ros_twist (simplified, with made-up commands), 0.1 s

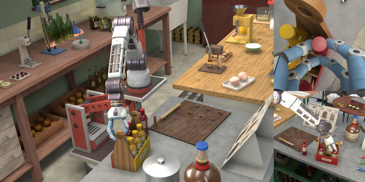R 579 -657 152, 24 -39 -89, -85 -53 1, 17, tips 18 -17 146, 18 17 147, -18 5 142, -18 -5 142. Base. Camera 1475 -1804 1110, -50 75 -44, 85 52 -8

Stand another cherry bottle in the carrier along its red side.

twist: {linear: {x: 0.004, y: 0.003, z: -0.015}, angular: {x: 0.00, y: 0.00, z: 0.00}}
gripper: {position: 0.004}
thumb: {thumb_x: -0.010, thumb_y: -0.140, thumb_z: 0.060}
index: {index_x: 0.010, index_y: 0.210, index_z: 0.090}
middle: {middle_x: 0.000, middle_y: 0.130, middle_z: 0.070}
ring: {ring_x: 0.000, ring_y: -0.130, ring_z: 0.070}
cmd_vel: {linear: {x: 0.000, y: 0.000}, angular: {z: 0.00}}
